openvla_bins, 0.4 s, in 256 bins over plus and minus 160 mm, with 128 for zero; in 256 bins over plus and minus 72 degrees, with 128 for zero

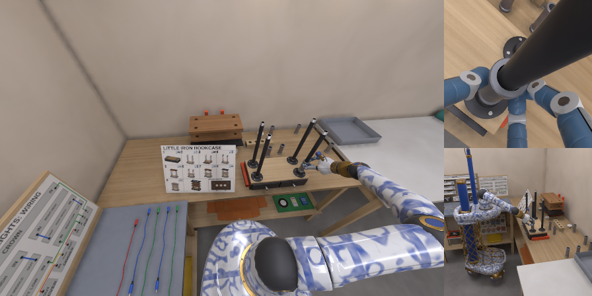R 500 88 854, -27 -3 96, 93 -25 26, 16, tips 0 -36 146, 5 2 148, -5 2 148. Base. Head -6 46. Camera 1608, 0 -70 -72

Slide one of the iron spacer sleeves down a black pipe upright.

128 133 134 128 128 128 38 128 116 130 138 134 135 118 134 134 128 128 128 128 128
